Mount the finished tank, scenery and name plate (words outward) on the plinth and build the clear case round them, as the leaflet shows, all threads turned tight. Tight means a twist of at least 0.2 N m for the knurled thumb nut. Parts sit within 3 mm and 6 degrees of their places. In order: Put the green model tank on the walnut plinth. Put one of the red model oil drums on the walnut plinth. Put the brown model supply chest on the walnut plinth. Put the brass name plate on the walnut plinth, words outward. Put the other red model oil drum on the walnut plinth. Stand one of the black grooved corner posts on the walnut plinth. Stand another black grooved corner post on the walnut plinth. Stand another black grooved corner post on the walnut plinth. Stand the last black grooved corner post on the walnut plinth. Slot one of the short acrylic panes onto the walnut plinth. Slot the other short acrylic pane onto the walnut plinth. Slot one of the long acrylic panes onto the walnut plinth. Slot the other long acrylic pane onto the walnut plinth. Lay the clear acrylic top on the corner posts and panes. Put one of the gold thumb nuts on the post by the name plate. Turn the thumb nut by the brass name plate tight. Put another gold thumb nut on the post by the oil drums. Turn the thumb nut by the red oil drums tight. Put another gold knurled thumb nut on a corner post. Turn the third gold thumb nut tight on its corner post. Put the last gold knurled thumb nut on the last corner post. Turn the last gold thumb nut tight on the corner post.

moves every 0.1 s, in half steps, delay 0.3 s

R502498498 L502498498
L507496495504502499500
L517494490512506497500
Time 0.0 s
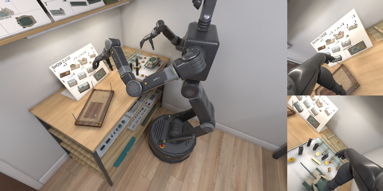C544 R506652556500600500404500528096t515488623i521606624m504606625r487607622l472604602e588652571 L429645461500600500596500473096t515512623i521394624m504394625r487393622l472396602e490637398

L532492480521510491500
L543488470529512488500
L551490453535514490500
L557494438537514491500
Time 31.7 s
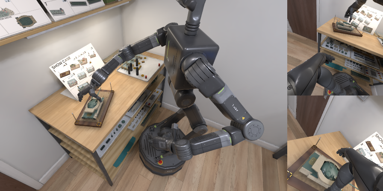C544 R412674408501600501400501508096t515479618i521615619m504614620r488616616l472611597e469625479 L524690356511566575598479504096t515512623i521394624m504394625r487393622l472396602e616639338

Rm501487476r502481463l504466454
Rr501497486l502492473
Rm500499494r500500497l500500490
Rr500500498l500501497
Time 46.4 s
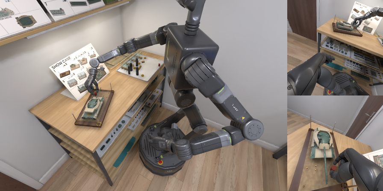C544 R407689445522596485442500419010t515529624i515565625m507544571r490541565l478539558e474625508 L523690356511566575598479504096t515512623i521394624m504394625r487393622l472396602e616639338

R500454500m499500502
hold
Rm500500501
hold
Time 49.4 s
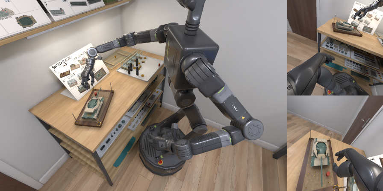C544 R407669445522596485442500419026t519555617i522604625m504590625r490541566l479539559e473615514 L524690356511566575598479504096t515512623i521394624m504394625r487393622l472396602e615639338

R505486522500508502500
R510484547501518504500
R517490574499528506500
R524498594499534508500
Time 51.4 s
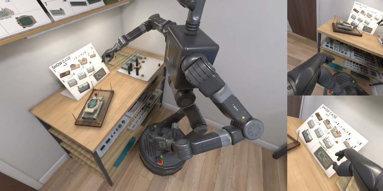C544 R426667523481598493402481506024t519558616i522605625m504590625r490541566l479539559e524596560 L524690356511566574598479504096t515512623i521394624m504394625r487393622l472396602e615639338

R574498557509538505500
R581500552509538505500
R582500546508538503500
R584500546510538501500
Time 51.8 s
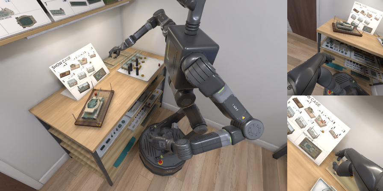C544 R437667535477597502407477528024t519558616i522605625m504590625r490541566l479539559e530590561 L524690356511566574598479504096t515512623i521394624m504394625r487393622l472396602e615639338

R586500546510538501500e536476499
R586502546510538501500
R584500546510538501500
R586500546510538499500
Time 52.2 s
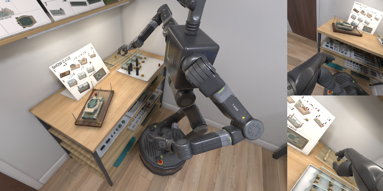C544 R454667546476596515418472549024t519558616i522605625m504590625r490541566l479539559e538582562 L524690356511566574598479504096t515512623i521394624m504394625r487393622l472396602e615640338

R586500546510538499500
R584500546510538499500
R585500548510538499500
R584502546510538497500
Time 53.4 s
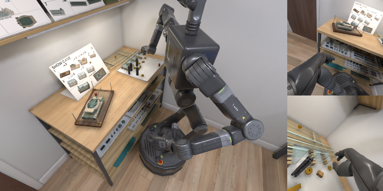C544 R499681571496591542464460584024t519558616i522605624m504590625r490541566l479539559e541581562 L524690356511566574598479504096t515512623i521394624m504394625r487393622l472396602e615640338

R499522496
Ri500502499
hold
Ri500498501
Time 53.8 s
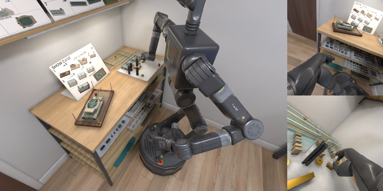C544 R499695572496591542464460584025t519558616i522606624m504590625r490541566l479539559e532594561 L524690356511566574598479504096t515512623i521394624m504394625r487393622l472396602e615639338

Ri499495502
hold
R498496496i500499500
Ri500503499
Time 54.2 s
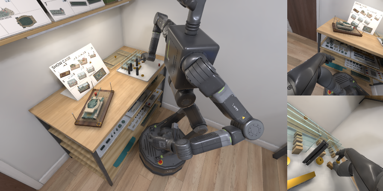C544 R499696571496591542464460584025t519558616i522607624m504590625r490541566l479539559e531595561 L524690356511566574598479504096t515512623i521394624m504394625r487393622l472396602e615639338

Ri501505498
R498498498
Ri500503499
Ri500504499
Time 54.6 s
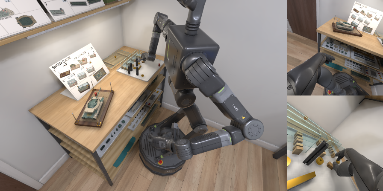C544 R499695571496591542464460584024t519558616i521603625m504590625r490541566l479539559e531594561 L524690356511566574598479504096t515512623i521394624m504394625r487393622l472396602e615640338

R498500496
R498516488498502500500
R500530482498502498500
R500534484
R499526492
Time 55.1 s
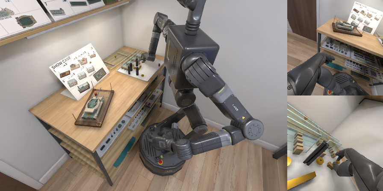C544 R499697570496591541464460584025t519558616i522606624m504590625r490541566l479539559e531596561 L524690356511566574598479504096t515512623i521394624m504394625r487393622l472396602e615639338

R500514498
hold
Rt499499500
R498500498
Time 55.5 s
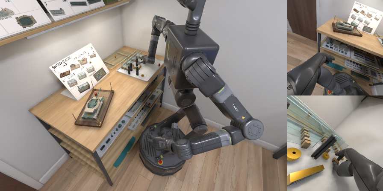C544 R499702569497591541464461585024t519558616i522606624m504590625r490541566l479539559e528600560 L524690356511566574598479504096t515512623i521394624m504394625r487393622l472396602e615640338

Rt498497500
Rt498493503i500503499m500493500
Rt499491505i500492502m499495501
Rt501494504i501491503m499495501
Rt501493505i501491503m500495501
Rt502493505i501491502m500494500
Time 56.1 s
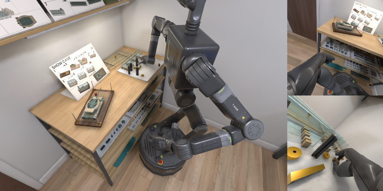C544 R499702569497591541465461585024t518558615i522607624m504586625r490541566l479539559e528601560 L524690356511566574598479504096t515512623i521394624m504394625r487393622l472396602e615639338

Rt503493505i500491502m500494500
Rt502492505i500491501m500494500
Rt501490506i499491501m500494500
Rt500488506i499491501
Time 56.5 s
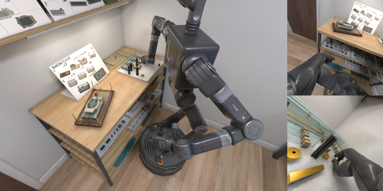C544 R499702569497591541465460585016t519557617i523596627m504581626r490541566l479539559e528600560 L524690356511566574598479504096t515512623i521394624m504394625r487393622l472396602e615639338

Rt499487506i499491501
Rt499487504i500491500
Rt498490502i500492500
Rt498492502i500494500
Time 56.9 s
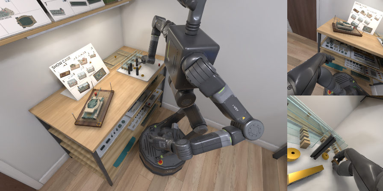C544 R499701569497591542465460585011t519557618i522588628m503578627r490541566l479539559e528600560 L524690356511566575598479504096t515512623i521394624m504394625r487393622l472396602e615640338

Ri500497501
Rt499493503
hold
hold
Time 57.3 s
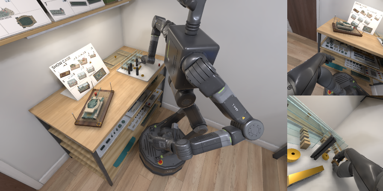C544 R499701569497591542465460585011t518554617i522584629m503577627r490541566l479539559e528600560 L524690356511566574598479504096t515512623i521394624m504394625r487393622l472396602e615640338

Rt500492502
hold
hold
Rt501494503m500498500
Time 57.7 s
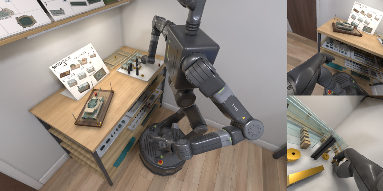C544 R499701569497591542465460585012t518554617i522585629m503577627r490541566l479539559e528600560 L524690356511566574598479504096t515512623i521394624m504394625r487393622l472396602e615640338

Rt501495503m500498500
Rt499500500i500499500m500507501
Rt499500500i498504499m501507500
Ri497504499
Ri497504499m501505499
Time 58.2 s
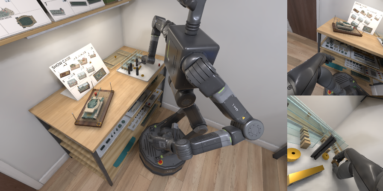C544 R499702569497591541465460585013t519553616i522584629m503577627r490541566l479539559e528600560 L524690356511566574598479504096t515512623i521394624m504394625r487393622l472396602e615640338

Rt501498501i500508498m500506499
Ri502506499m499506499
Rt502497502i502503500m499505500
Ri501498501
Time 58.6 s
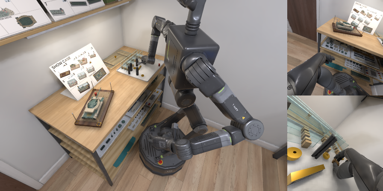C544 R499702568497591541465461585017t518555615i519589628m504584627r490541566l479539559e528601560 L524690356511566574598479504096t515512623i521394624m504394625r487393622l472396602e615640338

Rt502497502i501499500m500501500
Ri500501500
hold
Ri500501500
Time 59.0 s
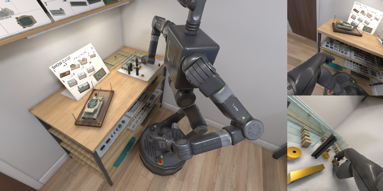C544 R499702569497591541465461585022t519554615i521592628m503590626r490541566l479539559e528601560 L524690356511566574598479504096t515512623i521394624m504394625r487393622l472396602e615639338

Rt500498501
hold
R499498496t499498501
R501494494
R503488492
R501482494t499499501
R501472496i500504499
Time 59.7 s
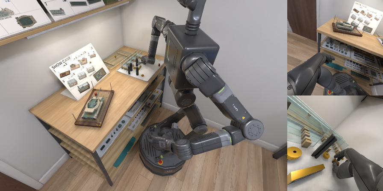C544 R500702568497591541464461585023t519554615i522594628m503590626r490541566l479539559e528600560 L524690356511566574598479504096t515512623i521394624m504394625r487393622l472396602e615640338

R500466498m501501499
R498472496
Ri499504499
R498496498i499504499
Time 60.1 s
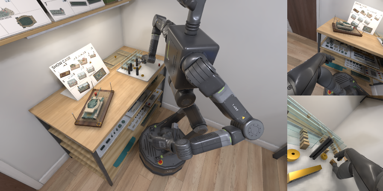C544 R500698567497591541464461585025t518553616i522596627m503590626r490541566l479539559e529598560 L524690356511566574598479504096t515512623i521394624m504394625r487393622l472396602e615639338

Ri500504499
Ri500504499
Ri500504499
Ri500504499
R500498500i500504499
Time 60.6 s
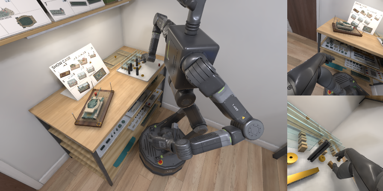C544 R500696567497591541464461585029t518553616i521602625m504591625r490541566l479539559e530596561 L524690356511566574598479504096t515512623i521394624m504394625r487393622l472396602e615640338

Ri500503499
Ri500503499
R500500498i500501500
hold
hold
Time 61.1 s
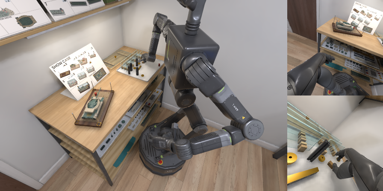C544 R500696567497591541464461585031t518553616i521608623m504591625r490541566l479539559e531596561 L524690356511566574598479504096t515512623i521394624m504394625r487393622l472396602e615639338

Rt501506500i500499500m500499500
Ri500498501
Ri500497501
Rt500501500i500496501
Ri500499500
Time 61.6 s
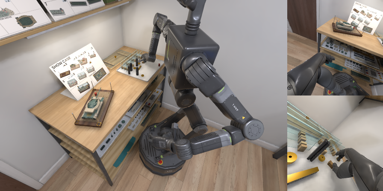C544 R500696567497591541464461585028t519555616i521607624m504590625r490541566l479539559e530596561 L524690356511566574598479504096t515512623i521394624m504394625r487393622l472396602e615639338

Ri500498500
Ri500497501
Ri500496501
Ri500496501
Ri500499500
Ri500499500
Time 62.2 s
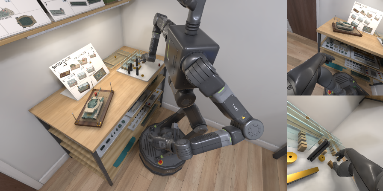C544 R500696567497591541464461585023t519558616i521601625m504590625r490541566l479539559e530596561 L524690356511566574598479504096t515512623i521394624m504394625r487393622l472396602e615639338

Ri500499500
Ri500498500
Ri500498500
Ri500498500
Ri500497500
hold
Ri500497500
Ri500497500
hold
Ri500497500
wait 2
R496500497500512500500
R492502497500524500500
R487502496500528500500
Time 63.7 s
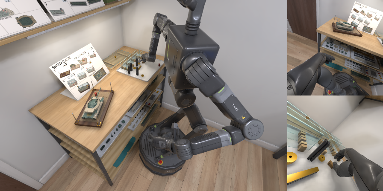C544 R500696567497591541464461585017t519558616i521590626m504590625r490541566l479539559e530596561 L524690356511566574598479504096t515512623i521394624m504394625r487393622l472396602e615639338

R487504496500526500500
R492510497500518500500
R496518499
R500520500
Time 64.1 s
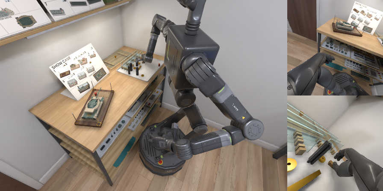C544 R499697567503591541477461589017t519558616i521590626m504590625r490541566l479539559e528598560 L524690356511566574598479504096t515512623i521394624m504394625r487393622l472396602e615640338

R500518498
R498512498
R498506498
hold
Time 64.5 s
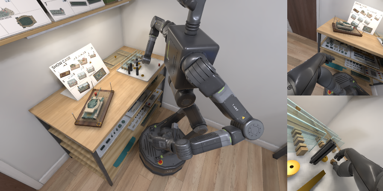C544 R499700567505591540483461590017t519558616i521590626m504590625r490541566l479539559e526601559 L524690356511566574598479504096t515512623i521394624m504394625r487393622l472396602e615639338

R500500498
hold
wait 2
Ri500491500m500493500
Ri501491500m499495501
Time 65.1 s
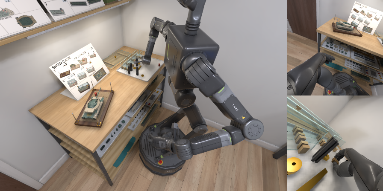C544 R499702567505591540483461590017t519558616i521590626m504590625r490541566l479539559e525603559 L524690356511566574598479504096t515512623i521394624m504394625r487393622l472396602e615639338

R498498498i501492500m499495501
Rt500501499i502494500m499495501
Rt501503499m500495501
Rt501505497m500494500
Rt501507496i500495500m500494500
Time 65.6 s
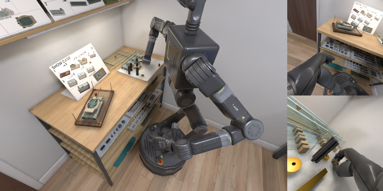C544 R499702567505591540483461590012t519557616i522583626m504585626r490541566l479539559e525603559 L524690356511566574598479504096t515512623i521394624m504394625r487393622l472396602e615639338

Rt501507496
Rt500508495
hold
hold
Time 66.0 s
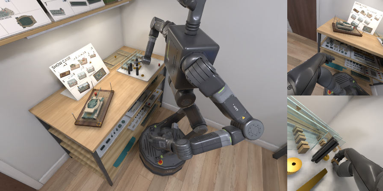C544 R499702567505591540483461590010t519557616i523582626m503582627r490541566l479539559e525603559 L524690356511566574598479504096t515512623i521394624m504394625r487393622l472396602e615639338

R498488498
R498472498
R498438500
R500406500
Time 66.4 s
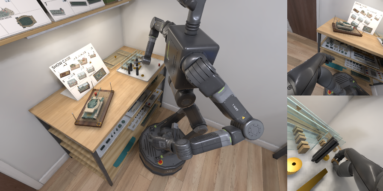C544 R499702567505591540483461590009t520558616i523583626m503582627r490541566l479539559e525603559 L524690356511566574598479504096t515512623i521394624m504394625r487393622l472396602e615639338

R500384498
R496384497
R485390490502496500500e559442503
R469404478500492500500
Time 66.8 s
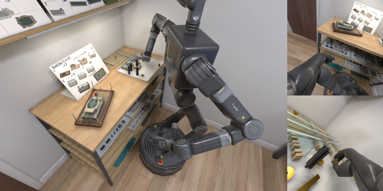C544 R499688567505591540483461590009t520558616i523583626m503582627r490541566l479539559e533591562 L524690356511566574598479504096t515512623i521394624m504394625r487393622l472396602e615639338

R444438457500484500500
R422470441500476500500
R409494431502472500500
R405498431500472500500
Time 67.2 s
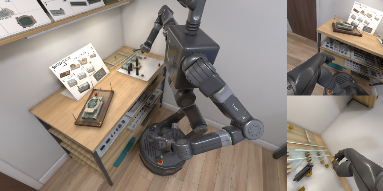C544 R496669565504591541480461590009t520558616i523583626m503582627r490541566l479539559e541583562 L524690356511566574598479504096t515512623i521394624m504394625r487393622l472396602e615639338

R407500431500472500500
R407498431500472502500
R408500429500472502500
R409498431500472500500
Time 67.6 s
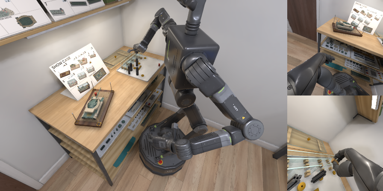C544 R480666553497591541465461585009t520558616i523583626m503582627r490541566l479539559e533590561 L524690356511566574598479504096t515512623i521394624m504394625r487393622l472396602e615640338

R409498431500470500500
R408498429500470502500
R414500426500470502500e442530471
R419500419500470502500e440524469
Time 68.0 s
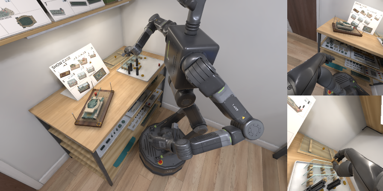C544 R459666537488591539447461575009t520558616i523583626m503582627r490541566l479539559e518601557 L524690356511566574598479504096t515512623i521394624m504394625r487393622l472396602e615639338

R432498410500470502500
R443498400500470500500
R461498396500470500500
R474500390498470500500
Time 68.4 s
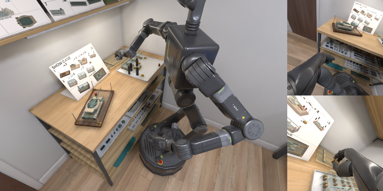C544 R444666524481591537435460565009t520558616i523583626m503582627r490541566l479539559e509606553 L524690356511566574598479504096t515512623i521394624m504394625r487393622l472396602e615639338

R486500387498470502500e452524458
R492500386498470502500e452524454
R496498388500472500500e453526449
R498500387500472500500e455526445
